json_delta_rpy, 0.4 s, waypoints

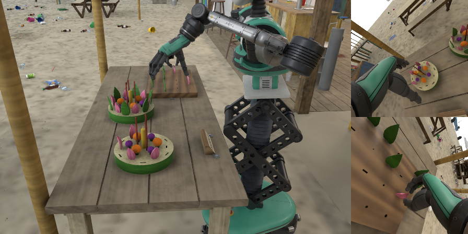R 484 -431 59, -11 -29 -95, 96 22 -18, 21, tips 15 29 124, 24 65 125, 6 65 125, -10 40 66, -21 38 59. L 349 401 281, -1 0 -100, -94 -34 0, 96, tips 15 12 123, 21 -106 124, 4 -106 125, -13 -107 122, -28 -104 102. Base. Camera 162 1367 612, 15 -88 -45, -99 -17 0

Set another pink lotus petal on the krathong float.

{"right": {"position": {"x": -4.8, "y": -0.7, "z": -21.9}, "grip": 0.17, "thumb": {"thumb_x": 0.1, "thumb_y": 0.8, "thumb_z": 0.0}, "index": {"index_x": 1.0, "index_y": -1.2, "index_z": 0.0}, "middle": {"middle_x": 1.0, "middle_y": -1.2, "middle_z": 0.0}, "ring": {"ring_x": -1.0, "ring_y": 0.0, "ring_z": 0.0}, "little": {"little_x": 0.0, "little_y": 1.0, "little_z": 0.0}}, "left": {"position": {"x": 0.1, "y": -0.1, "z": 0.0}}, "base": {"forward": 0.0, "left": -0.1, "turn_left": 0.0}}
